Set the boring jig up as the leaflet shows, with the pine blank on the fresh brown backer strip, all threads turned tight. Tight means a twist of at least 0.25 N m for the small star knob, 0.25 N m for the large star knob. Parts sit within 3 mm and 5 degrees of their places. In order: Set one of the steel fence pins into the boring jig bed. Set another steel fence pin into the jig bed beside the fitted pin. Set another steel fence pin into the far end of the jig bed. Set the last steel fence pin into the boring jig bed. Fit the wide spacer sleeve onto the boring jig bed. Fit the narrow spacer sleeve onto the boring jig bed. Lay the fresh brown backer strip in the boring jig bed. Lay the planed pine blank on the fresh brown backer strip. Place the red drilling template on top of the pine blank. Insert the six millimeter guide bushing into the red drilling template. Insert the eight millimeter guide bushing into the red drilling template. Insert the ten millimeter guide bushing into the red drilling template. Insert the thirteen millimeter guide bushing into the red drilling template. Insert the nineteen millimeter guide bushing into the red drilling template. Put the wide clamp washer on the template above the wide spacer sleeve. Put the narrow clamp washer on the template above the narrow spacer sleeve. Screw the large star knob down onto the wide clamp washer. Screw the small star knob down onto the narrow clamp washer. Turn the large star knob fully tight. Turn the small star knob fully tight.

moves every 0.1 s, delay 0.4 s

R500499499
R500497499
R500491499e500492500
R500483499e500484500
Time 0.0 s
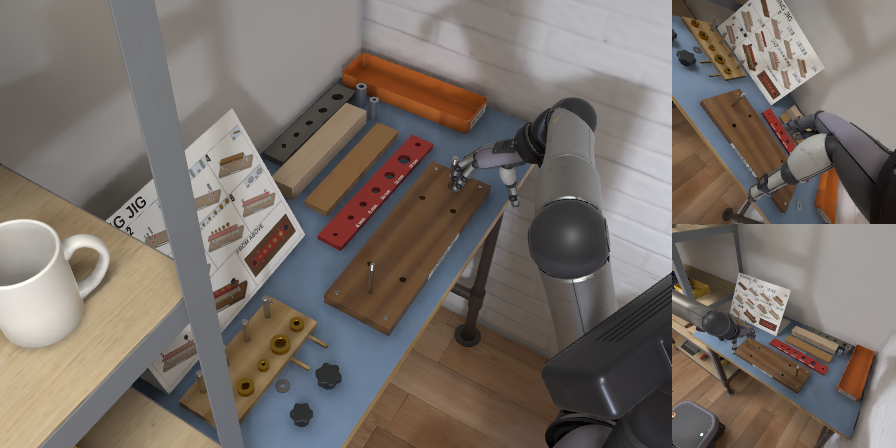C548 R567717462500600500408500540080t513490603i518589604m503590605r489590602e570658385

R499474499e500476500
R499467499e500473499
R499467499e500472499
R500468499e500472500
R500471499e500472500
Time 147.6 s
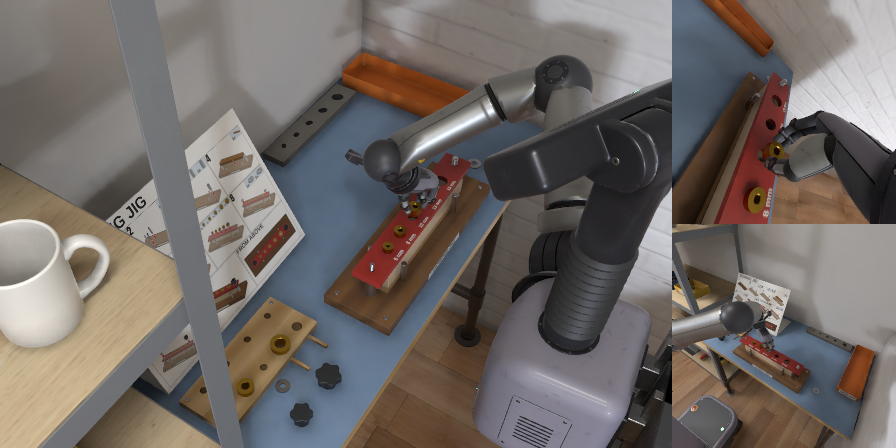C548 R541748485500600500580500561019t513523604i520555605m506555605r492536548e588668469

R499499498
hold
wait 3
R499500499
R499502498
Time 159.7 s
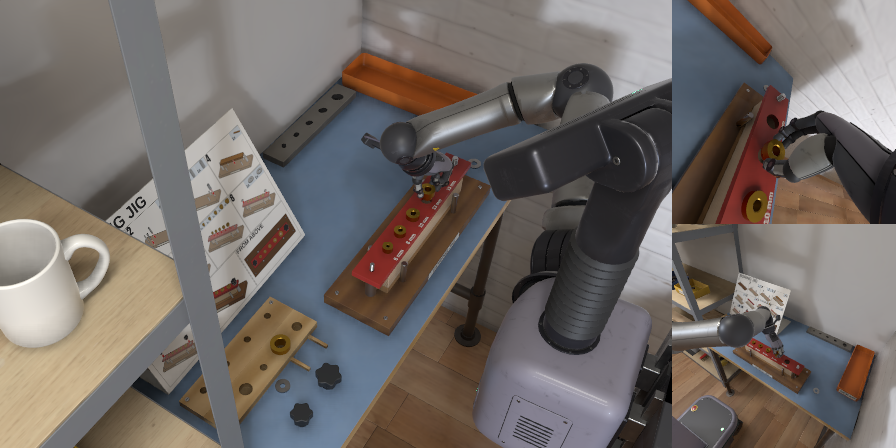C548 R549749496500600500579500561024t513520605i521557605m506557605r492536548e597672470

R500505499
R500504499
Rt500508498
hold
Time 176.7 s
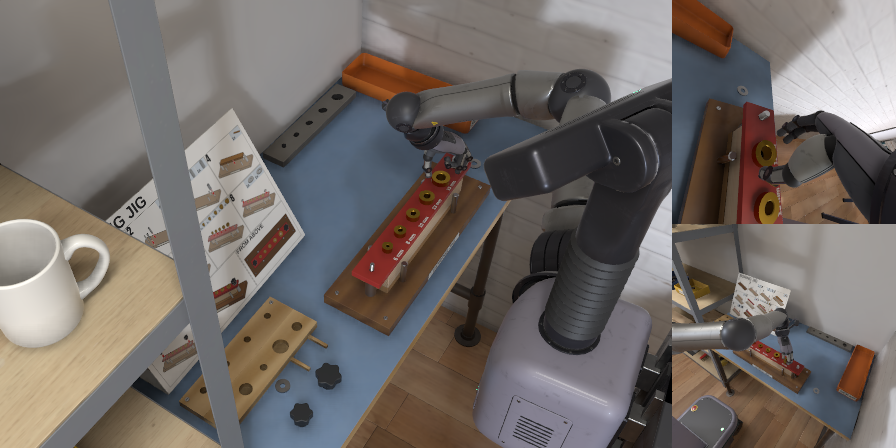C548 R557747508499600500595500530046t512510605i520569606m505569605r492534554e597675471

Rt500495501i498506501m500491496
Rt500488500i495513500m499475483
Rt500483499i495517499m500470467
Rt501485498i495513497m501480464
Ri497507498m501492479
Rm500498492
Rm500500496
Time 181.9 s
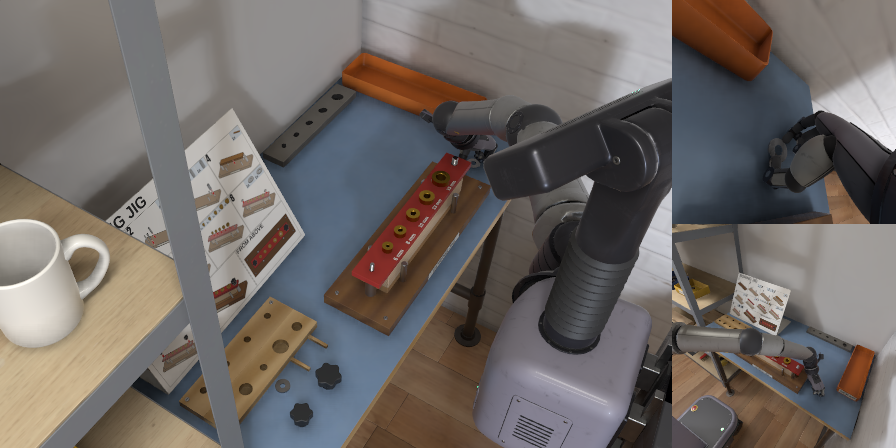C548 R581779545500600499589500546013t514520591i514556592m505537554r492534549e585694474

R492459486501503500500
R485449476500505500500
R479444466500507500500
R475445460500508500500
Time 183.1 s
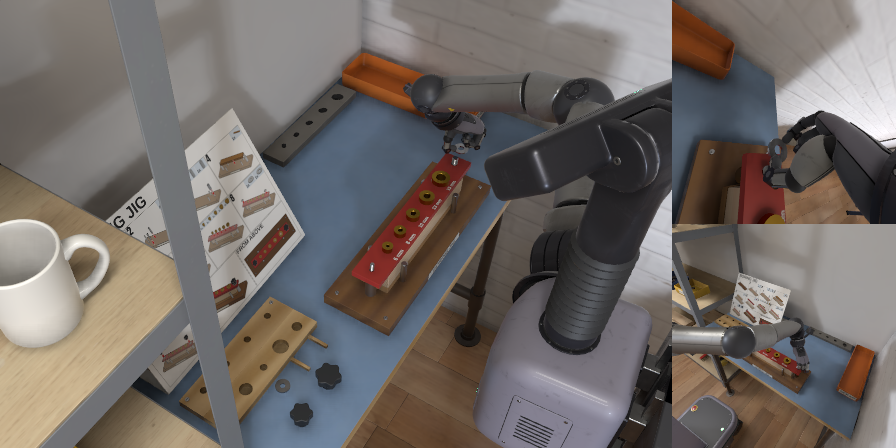C548 R567750523500600501595500531014t514520591i514556592m505538554r492535549e599679471

hold
R499500499
R499502500
R499503500
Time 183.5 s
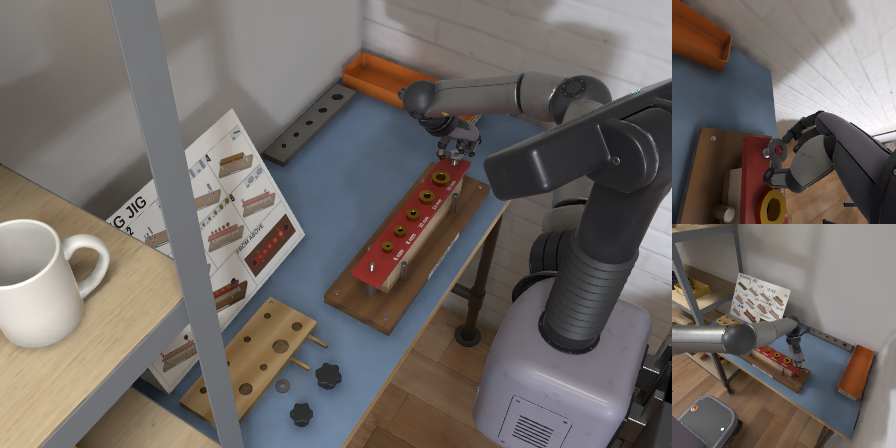C548 R565750521500600500596499530014t514520591i514556592m505538554r492535549e598678471

R500503499
R500504499
R500505499
R500505499
hold
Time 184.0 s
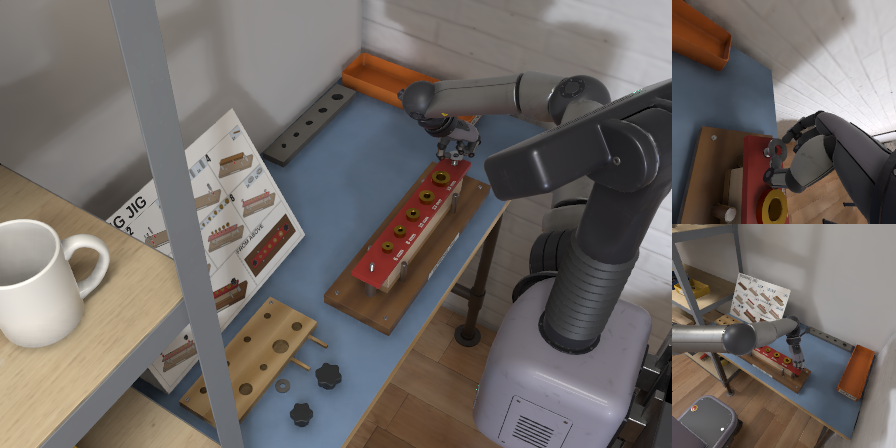C548 R565751521501600500596499530014t514520591i514556592m505538554r492535549e598678471

hold
hold
R500503499
R500507499
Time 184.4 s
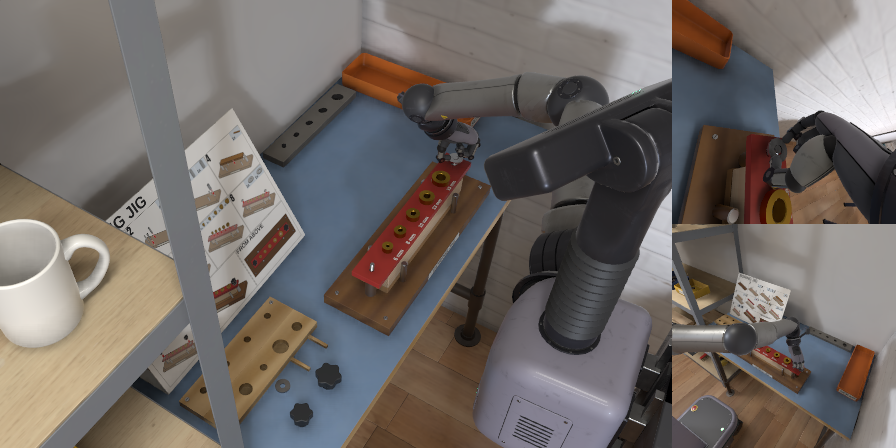C548 R565753521501600500595499530014t514521591i514556592m505538554r492535549e597679471

R500507499
hold
hold
hold
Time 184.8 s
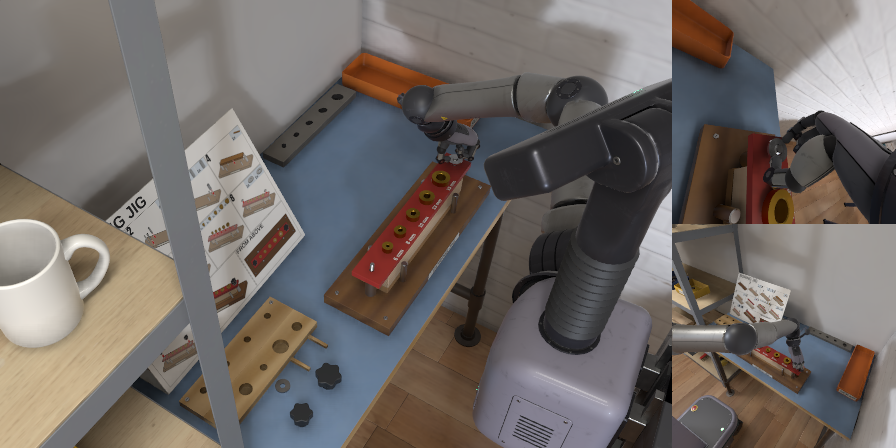C548 R565754521500600500595499530014t514521591i514556592m505538554r492535549e597679472

hold
Rt500501499i501497499
Rt501500500i500499500
R499498499t500498500i500502500
R499497499t499497500i499503500
R500488499t499494500i499507499m500500501r500500501
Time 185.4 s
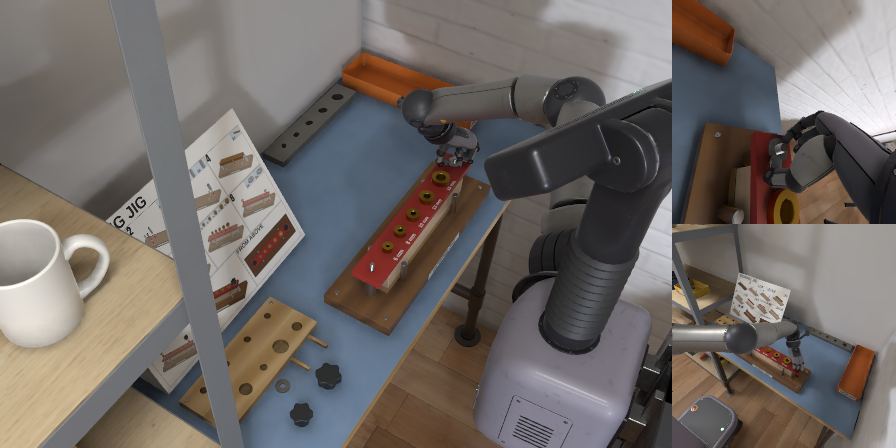C548 R565755521500600500595500530014t514521591i514556592m505538554r492535549e596679472

R500479499t499494500i499508499m500499504r500499504
R500472499m500500505r500499505
R500472498m500500505r500499505
R500480498m500500504
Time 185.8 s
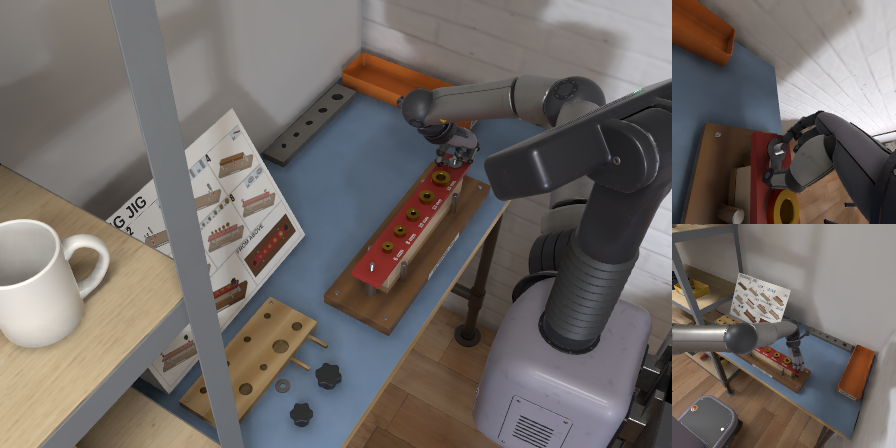C548 R565755521500600500595500530017t514518591i514558592m505538554r492535549e596679472

Rm500499503
R500495499
Rm500500501
hold
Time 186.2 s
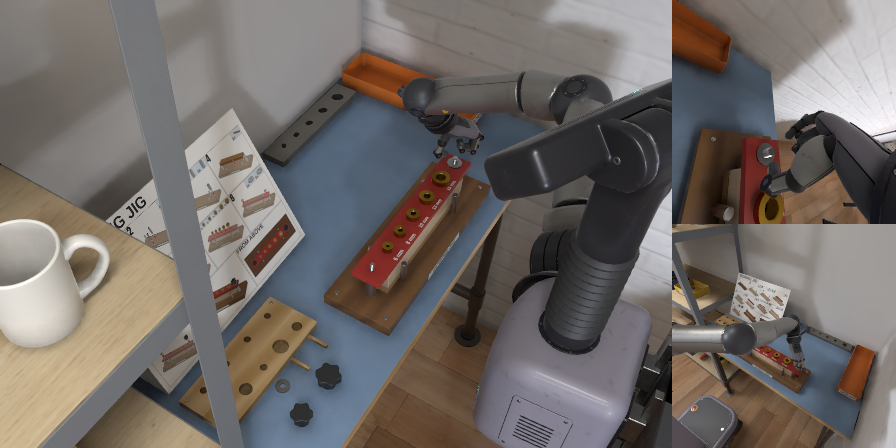C548 R565747521500600500595500530026t513513591i513565591m505537560r492534554e599677471

hold
B499500505
B497501518
B495502531
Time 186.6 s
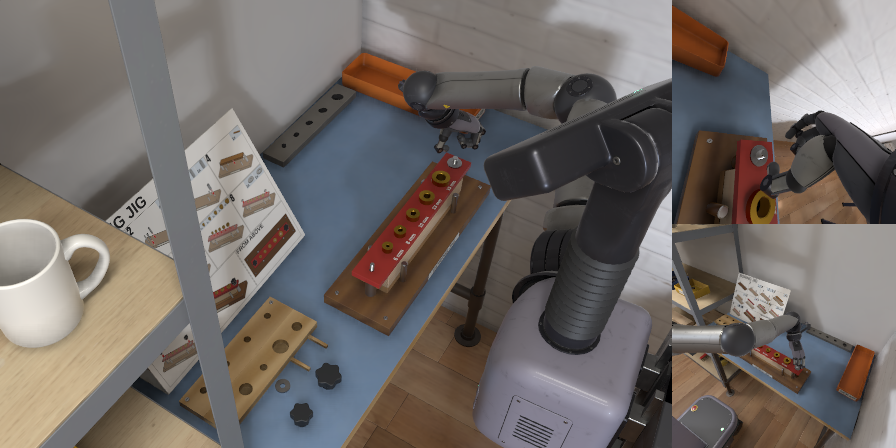C548 R565745521501600500595499530026t513513591i513566591m505537562r492534555e600677471

B494503536
B495502527
hold
hold
hold
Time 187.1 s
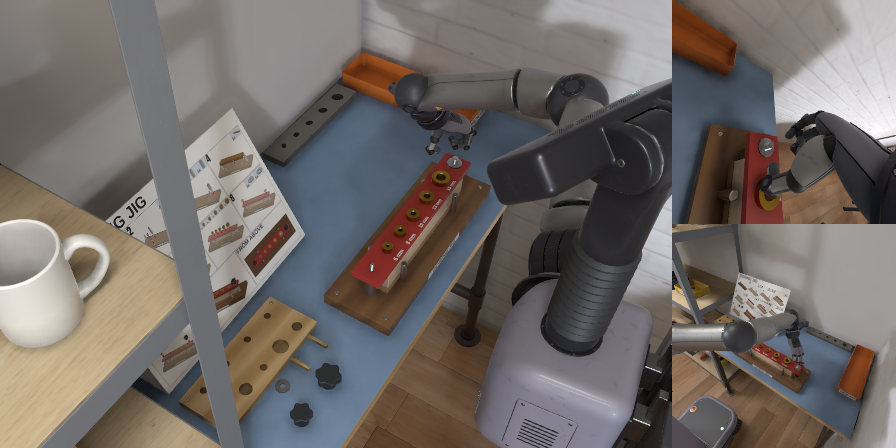C548 R557745519500600500594500535026t513513591i513566591m505537562r492534555e593677470

hold
R499499498
hold
hold
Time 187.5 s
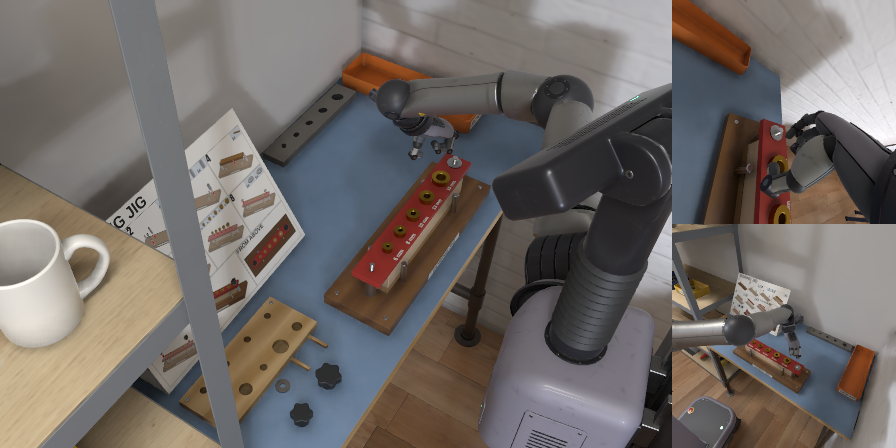C548 R552745517500600500592500538026t513513591i513566591m505537562r492534555e591677470

hold
R495500491500499500500i500499500
R489501480500498500500t500503499i500497499m500500499r500500499
R480503466500496500500i500497500m500500501r500500501
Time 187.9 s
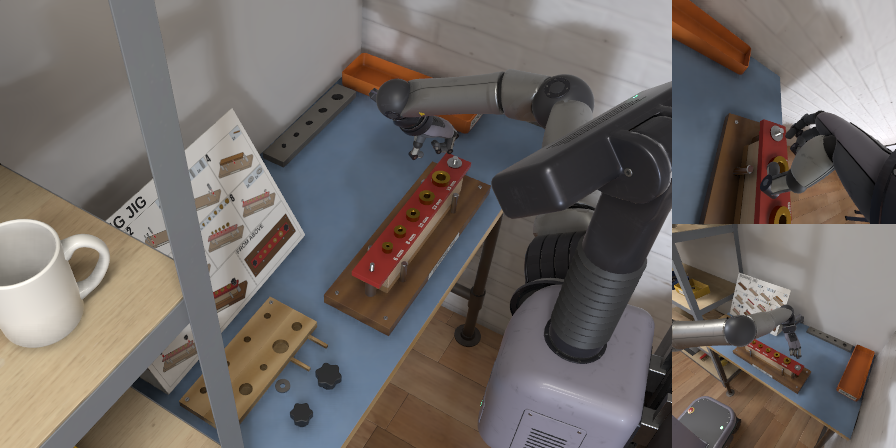C548 R552745517500600500592500538026t513513591i513566591m505537562r492534555e591677470

R472504454500495500500t500502499i500499500m500499500r500500501
R467505446500494500500t500503500i500497500m500500498r500501498
R464506441500494500500t500498500i500499500m501500500r499500500
R464506439500494500500t500501500i500497500m500500499r500500499
R463507438500493500500i500501500m500500501r500500501
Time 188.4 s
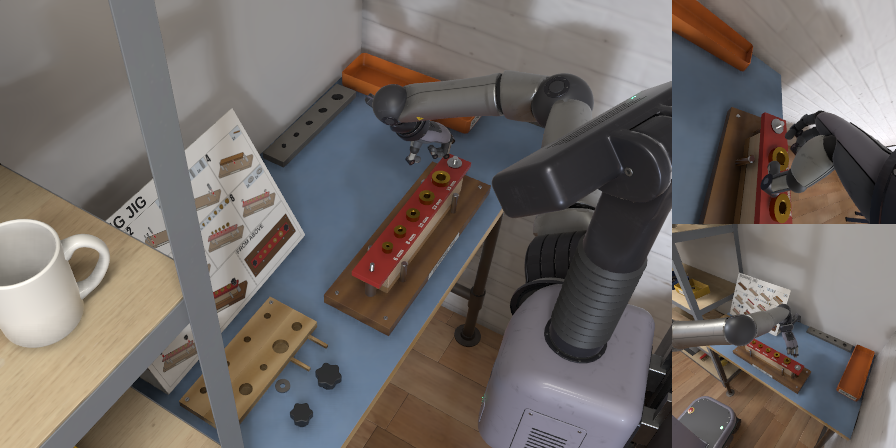C548 R548746511500600500591500541022t513515590i514563591m505537562r492534555e589676470

R463506438499493500500t500501500i500498500
R463507438499493500500i500501500m500500501r500500501
R463507438499493500500
R463507438499493500500
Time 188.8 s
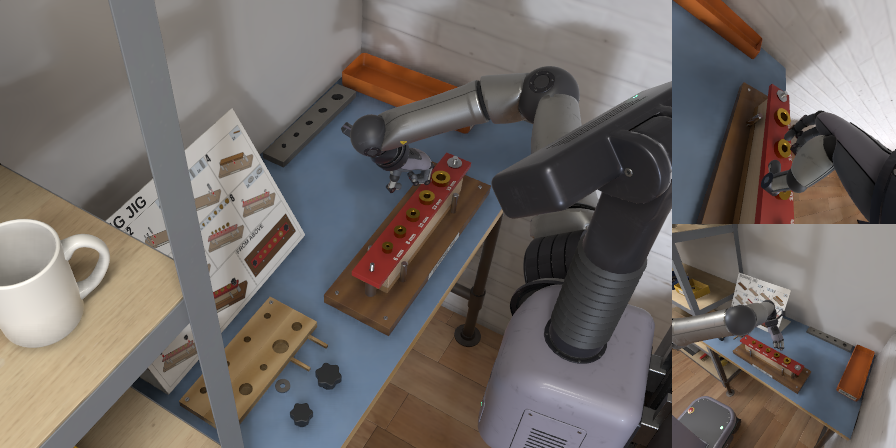C548 R537748492501600501588499547020t513516590i514561591m505536561r492534554e580671469

R463506438499494501500
R463506438499494501500
R463507438500493501500
R463509438500493500500
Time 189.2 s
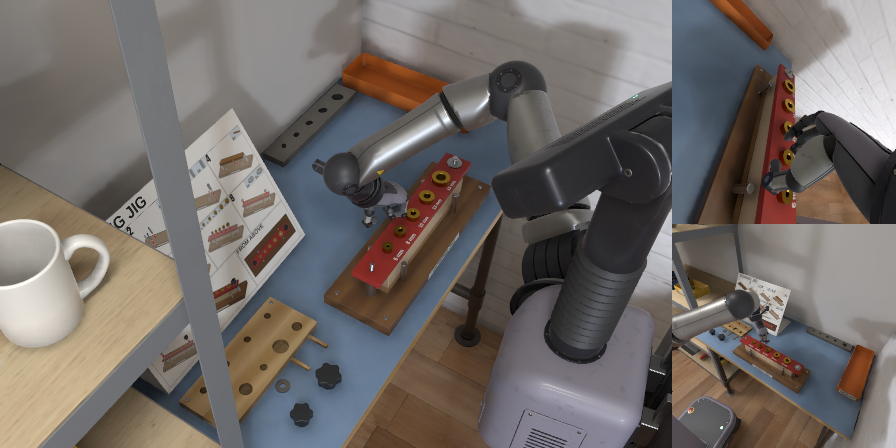C548 R524751473501600501584499554020t513517590i514562591m505536562r492534555e565667465

R464514439500493500500
R465519440499494500500
R465523441499494500500
R465525442499494501500
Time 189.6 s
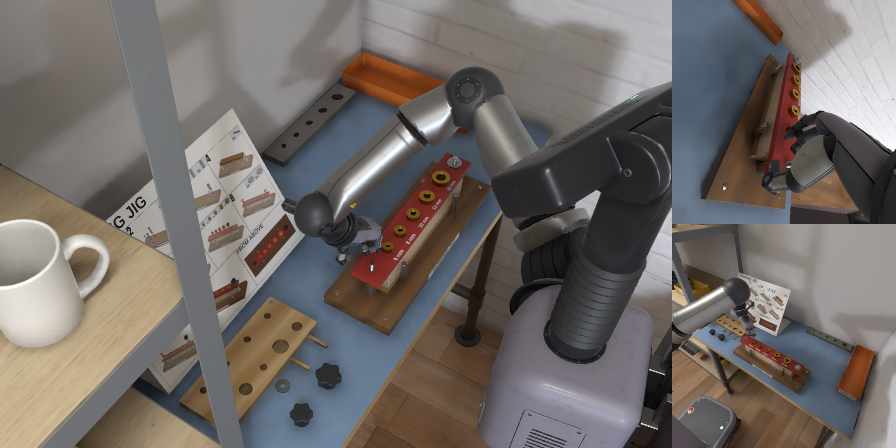C548 R512753454500600501580499560020t513517590i514562591m505536562r492534555e548667457

R466525442499494501500
R466525442500493501500
R467525443500493500500
R468525445500494500500
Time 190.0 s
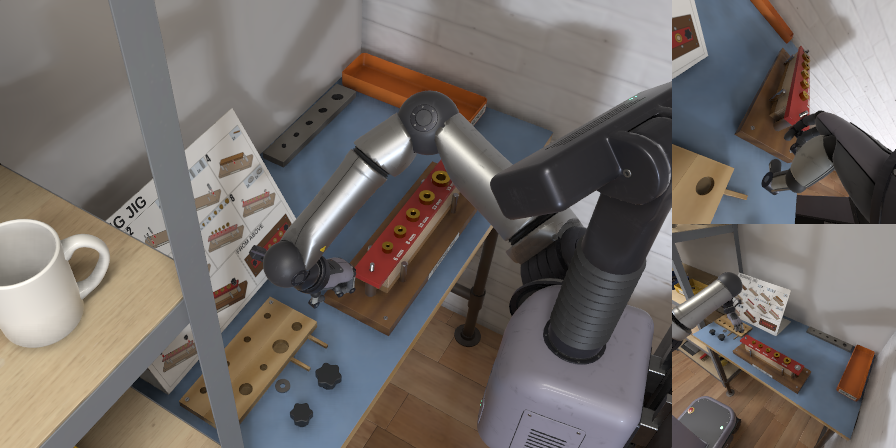C548 R500759435501600501576499565020t513517590i514562591m505536562r492534555e532672445

R475524456499495500500
R482522469
R491515483500498501500
hold
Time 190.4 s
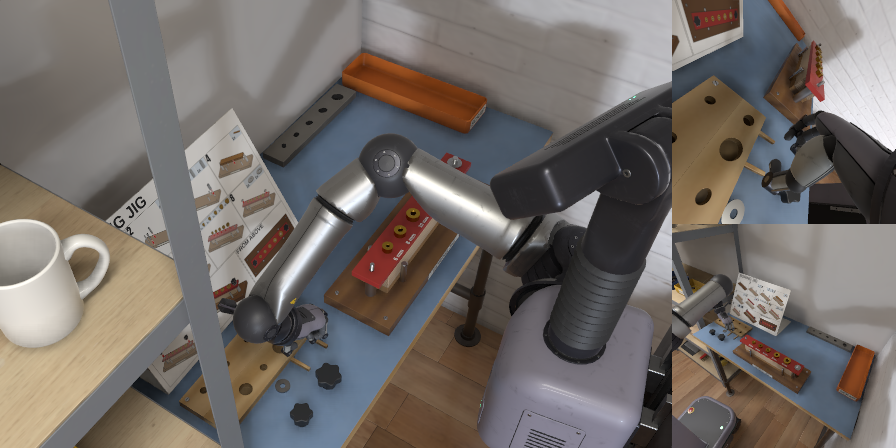C548 R488767417501600501571499571020t513517590i514562591m505536562r492534555e520682431

hold
hold
hold
hold
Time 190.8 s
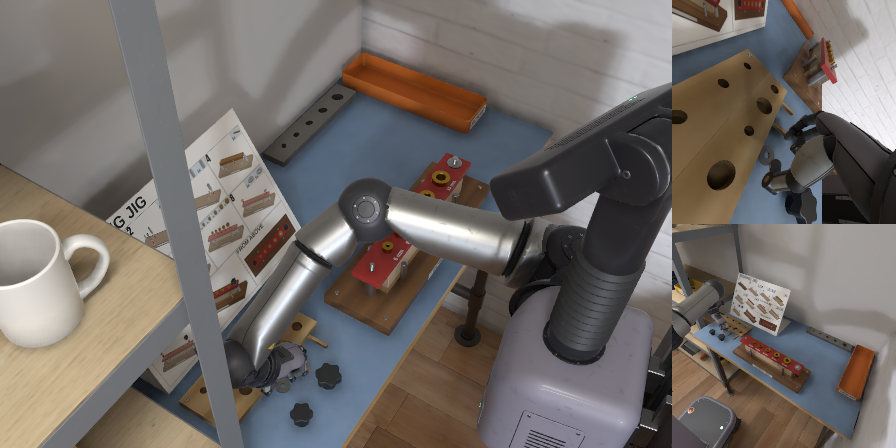C548 R482774407501600500568499573020t513517590i514562591m505536562r492534555e516688423

hold
R501500500
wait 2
R500505500
R500509500t501504500i500496500
R500513500
R501513500t501504500i501496500
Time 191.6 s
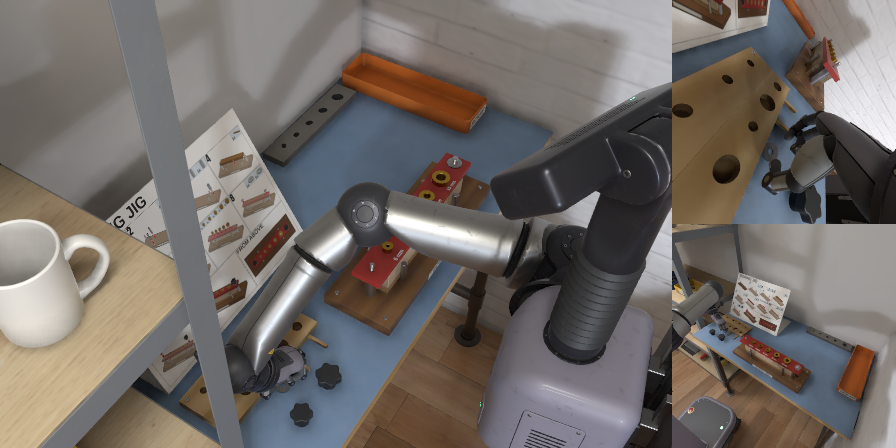C548 R482775407500600500568500573020t513517590i514562591m505536562r492534555e516688423

Rt500503500i500496500
Rt500502500i500496500
Rt500502500i500496500
Rt500503500
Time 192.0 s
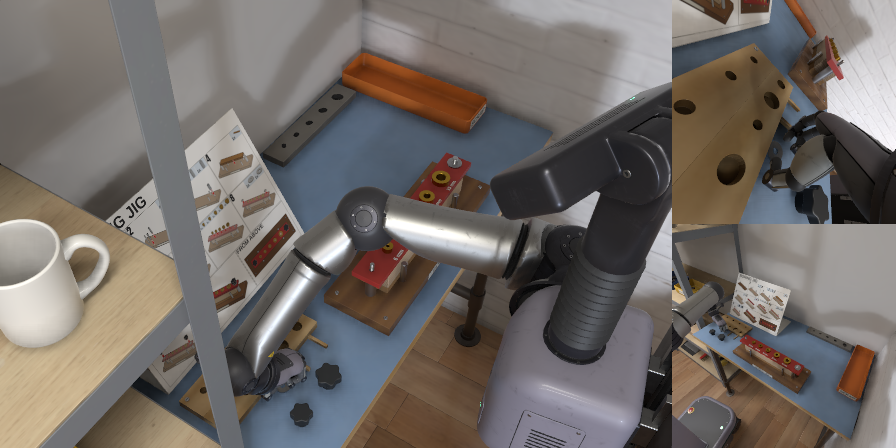C548 R482778407500600500568499573014t514520590i514558591m505536562r492534555e515691422

Rt500500499i500499500
R500499499t501503499i501497499m500500498r500500498
Rm500500497
Rt501504499i501496499r500500497
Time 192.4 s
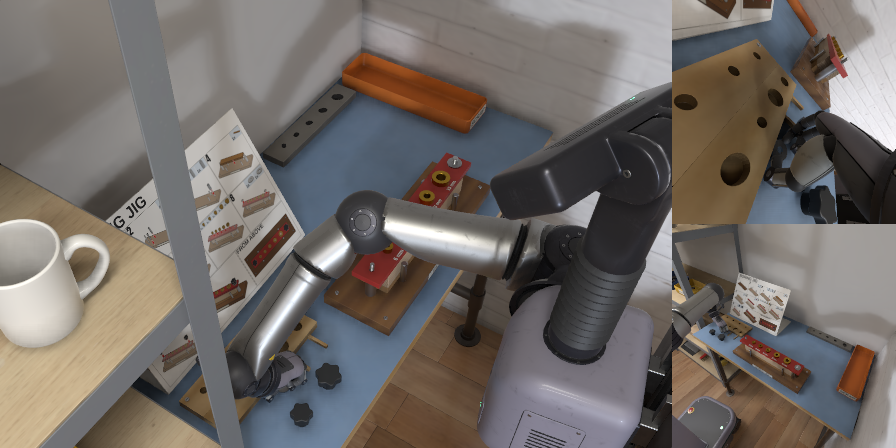C548 R482779407500600500568500573011t514522591i515555591m505536562r492534555e515691422

Rm500500497
Ri500495499r500500498
Rm500500497r500500498
Rt500504498r500500498
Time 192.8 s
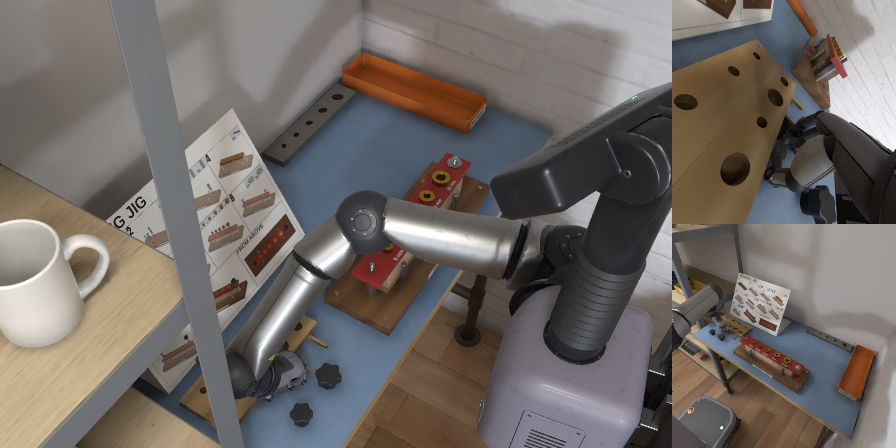C548 R482779407500600500568500573011t514522591i515555591m505536560r492534553e515691422

hold
Rm500501498r500501498
R501499499
hold
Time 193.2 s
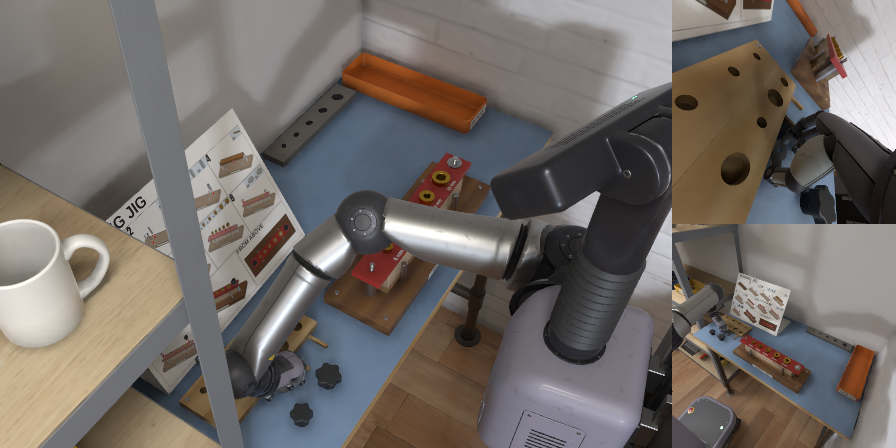C548 R482779407500600500568500573010t515522591i514554592m505537556r492534551e515691422

R501498499
hold
R500497500
R500495500
R500487500
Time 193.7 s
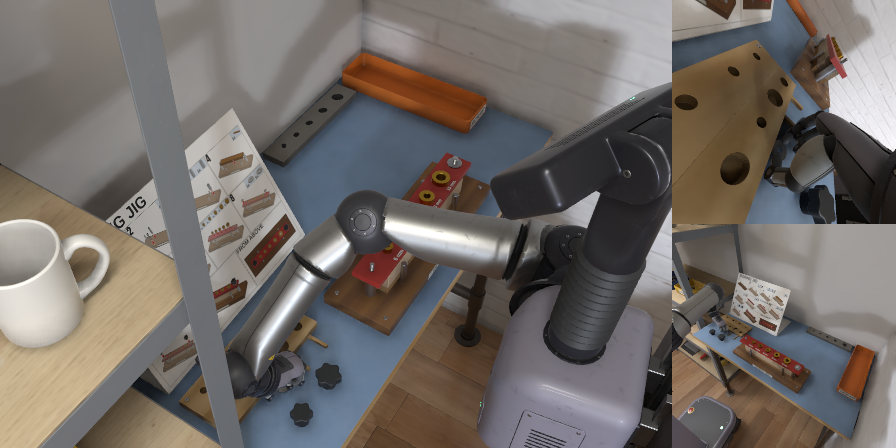C548 R482779407500600500568500573011t515522591i514555592m505538555r492535549e515691422

R502478501
R508468508500504500500
R516462517500508500500
R526464530500514500500
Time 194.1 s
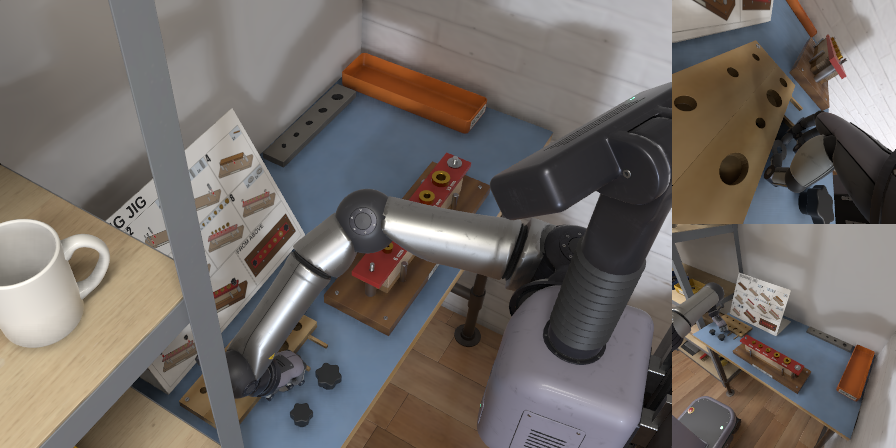C548 R482778407500600500568500573011t515523591i514555592m505538554r492535549e516690423

R534469540500518500500
R540475546500520500500
R542477548500521500500
R542477548500522500500
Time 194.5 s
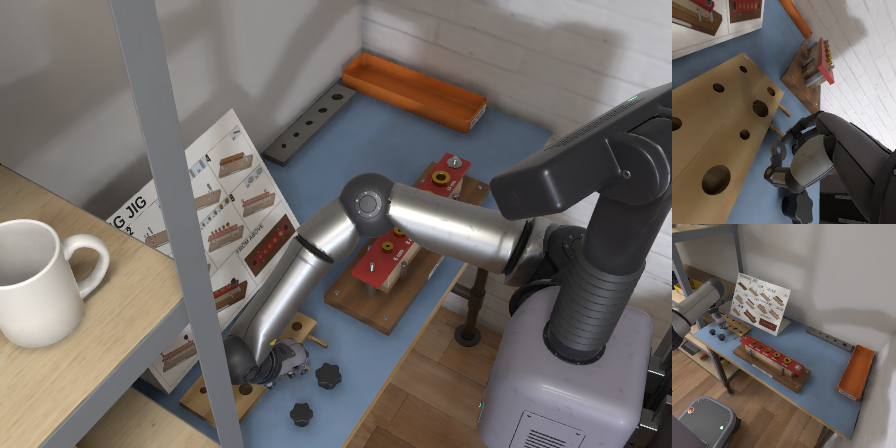C548 R485768410500600500571500570011t515523591i514555592m505538554r492535549e519681429

R542477548500522499500
R542477548500522499500
R542478548500522499500
R539479545500521500500
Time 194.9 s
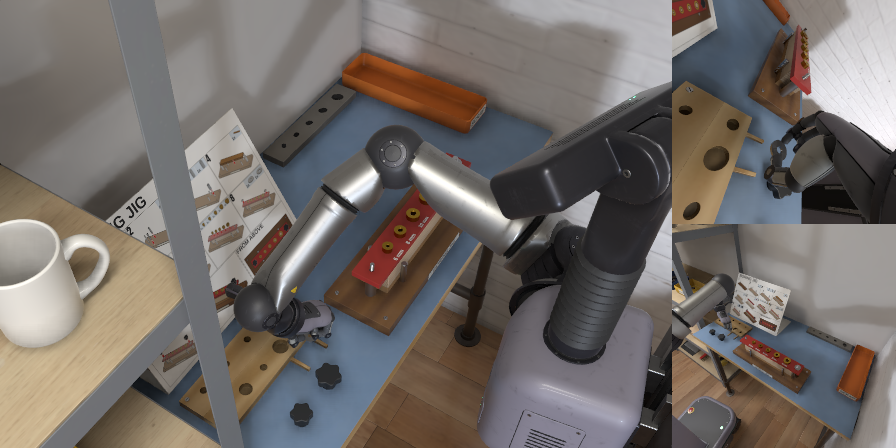C548 R497760425499600500585500553011t515523591i514555592m505538554r492535549e531673445

R536482541500519500500
R529490532500515499500
R521498523500511499500
R512502512
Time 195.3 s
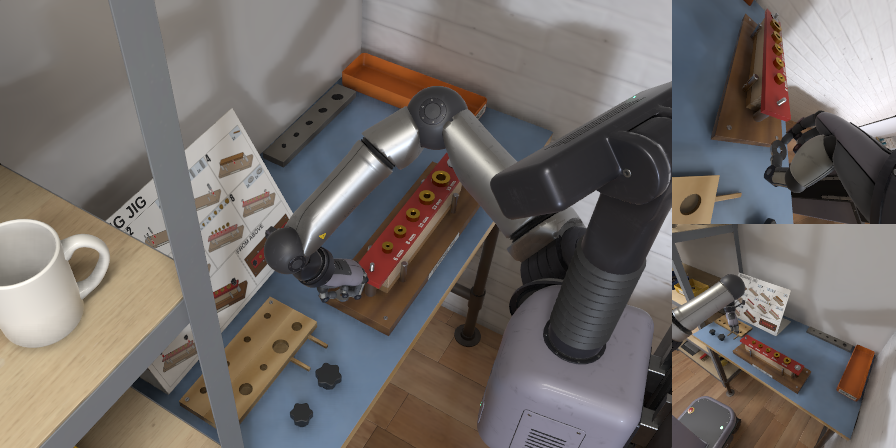C548 R511753441500600500595500530011t515523591i514555592m505538554r492535549e547669457

Rt499503499i501494497r500501499
R502501501
R500500499501500500500
hold
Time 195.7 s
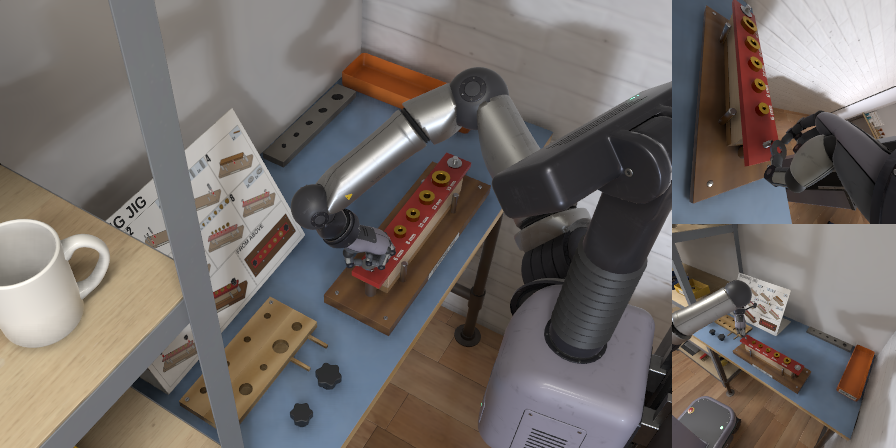C548 R520750451500600499599500514011t515523591i514555592m505538554r492535549e558668463

R500499499
R500500499
R499501499
R499502499
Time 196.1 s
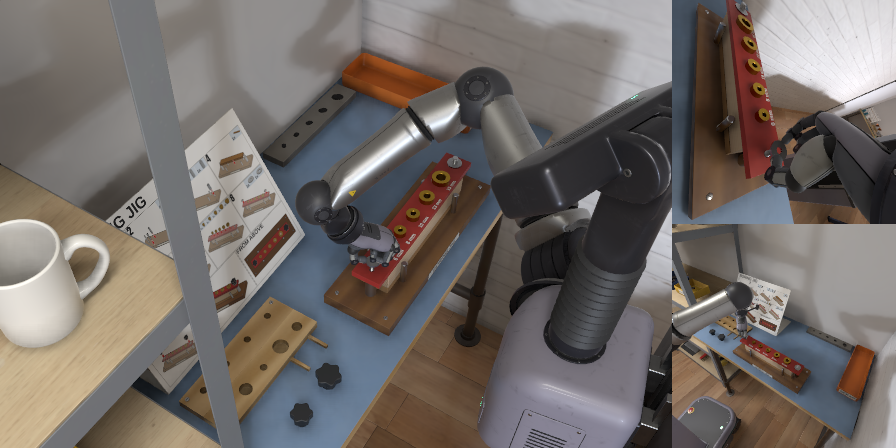C548 R521750452500600500599500513011t514522591i515554592m505538554r492536548e558669463

R499503499
R500504499
R500506499
R500505499
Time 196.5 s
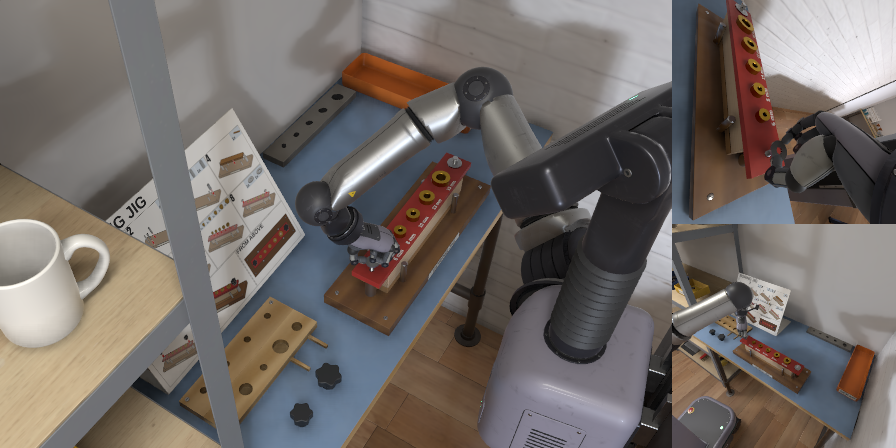C548 R521751452500600500599500513011t514522591i515554592m505538554r492536548e557669463

R500504499
hold
R500500499
hold
